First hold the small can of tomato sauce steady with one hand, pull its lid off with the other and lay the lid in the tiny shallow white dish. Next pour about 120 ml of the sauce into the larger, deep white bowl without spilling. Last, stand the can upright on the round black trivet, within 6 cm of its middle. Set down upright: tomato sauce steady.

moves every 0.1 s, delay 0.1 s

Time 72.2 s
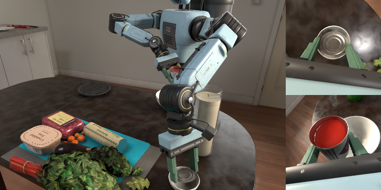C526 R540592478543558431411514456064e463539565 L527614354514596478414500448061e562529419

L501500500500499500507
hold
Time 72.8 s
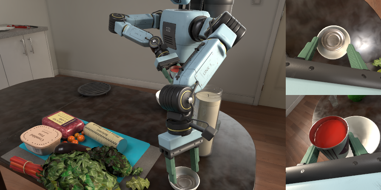C526 R540591478543558431411514456064e463539565 L527614354514596478415500448068e562529419

R499502499501500499500 L500495500
R499504497504500499500e505486494 L500490500500500500506
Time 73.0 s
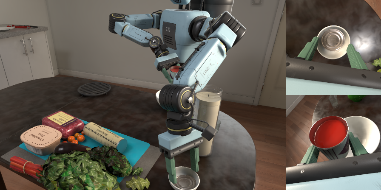C526 R540592478543558431411514456064e463539565 L527613354514596478415500448068e562529419

R499506494508499498500 L500480500
R499507493511499497500 L500471499500501500506
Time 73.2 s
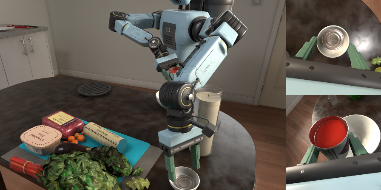C526 R540593478544561434412517456064e464537563 L527611354514596478415500448074e562528419

R499505495512500496500 L499465499
R498503498510501497500e526456484 L500463499500500500505
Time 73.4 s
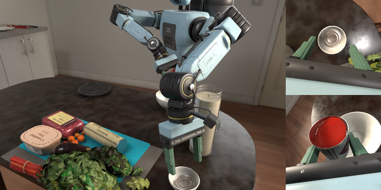C526 R540595476547565440413524457064e467528560 L526603354513597477414500448080e564525419

R497500498508502498500e513480492 L500464499
R498499499508501498500 L499468499
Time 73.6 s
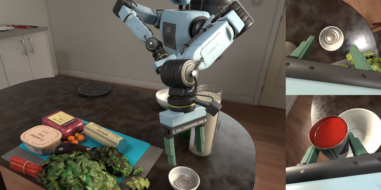C526 R539595476547568444413528460064e473518556 L527595354513597478414499448085e566521420

R501500502508499497500 L499478500
R501500502508499497500 L500486499
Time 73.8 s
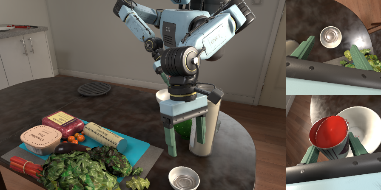C526 R539595475548571448413532462064e474518555 L526589354513597478414499448085e567518420

R500500502508500497500 L500494499
R501500502508500497500 L499498500500500499503
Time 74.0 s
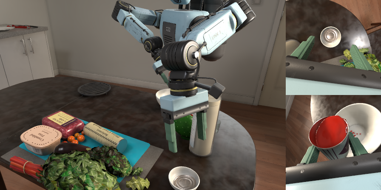C526 R539595476551573454414538465064e470525557 L526586354513597478414499448085e567516421

R501500501507500498500
R500499501507500498500
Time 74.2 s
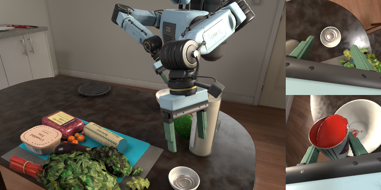C526 R540596476552574458415541466064e470527556 L526586354514596478414500448088e567516421

R500499501507500498500
R500500501508500498500
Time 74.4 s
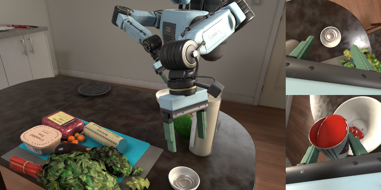C526 R540595476553575462416544468064e470529556 L526586354514596478414500448088e566516421

R501500501508500498500
R501499500507500497500
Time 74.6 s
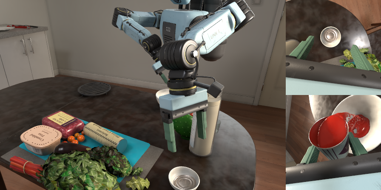C526 R540596477555577466416547471064e470531556 L526586354514596478414500448088e566516421

R500500501507500497500
R500500502508500498500
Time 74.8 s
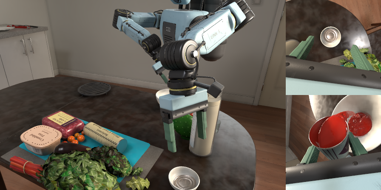C526 R540595477557577471418550474064e470533555 L526586354514596478414500448088e566516421

R500499501508500498500
R500499500508500498500
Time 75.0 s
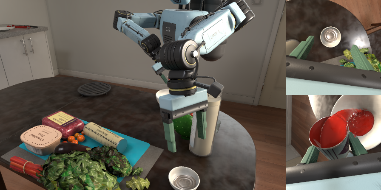C526 R540595477558578476418553477064e471534554 L526586354514596478414500448088e566516421

R500500501507500498500
R501500501507500497500
